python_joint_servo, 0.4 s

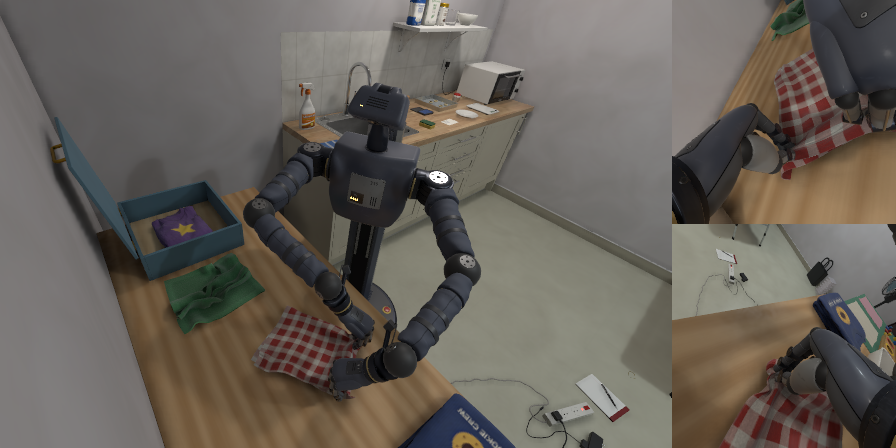R joints 83 10 -98 77 102 -45 -28, 516 118 843, 0 0 -100, 3 100 0, 0, tips 14 41 124, 22 52 126, 5 53 126, -12 47 122, -27 49 109. L joints 80 24 -90 49 121 -61 -67, 665 119 845, 1 -3 -100, -17 98 -3, 0, tips 16 -37 125, 21 -49 125, 8 -49 125, -12 -47 122, -28 -49 109. Torso joints 641. Base. Camera 1068 160 1690, -76 -20 -62, -32 94 9
right.servo_j([1.447, 0.175, -1.718, 1.349, 1.779, -0.779, -0.492])
right.gripper.move(0.000)
right.move_thumb(0.014, 0.041, 0.124)
right.move_index(0.022, 0.052, 0.126)
right.move_middle(0.005, 0.053, 0.126)
right.move_ring(-0.012, 0.047, 0.122)
right.move_little(-0.027, 0.049, 0.109)
left.servo_j([1.393, 0.419, -1.566, 0.849, 2.116, -1.071, -1.172])
left.gripper.move(0.000)
left.move_thumb(0.016, -0.037, 0.125)
left.move_index(0.021, -0.049, 0.125)
left.move_middle(0.008, -0.049, 0.125)
left.move_ring(-0.012, -0.047, 0.122)
left.move_little(-0.028, -0.049, 0.109)
torso.move(0.641)
base.move(0.000, 0.000, 0.000)

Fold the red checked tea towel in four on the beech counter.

right.servo_j([1.472, 0.228, -1.680, 1.408, 1.798, -0.796, -0.488])
right.move_thumb(0.022, 0.084, 0.098)
right.move_index(0.018, 0.025, 0.112)
right.move_middle(0.005, 0.038, 0.118)
right.move_little(-0.027, 0.050, 0.109)
left.servo_j([1.460, 0.408, -1.614, 0.870, 2.136, -1.089, -1.114])
left.move_thumb(0.022, -0.080, 0.099)
left.move_index(0.019, -0.026, 0.113)
left.move_middle(0.005, -0.039, 0.119)
left.move_little(-0.028, -0.050, 0.109)
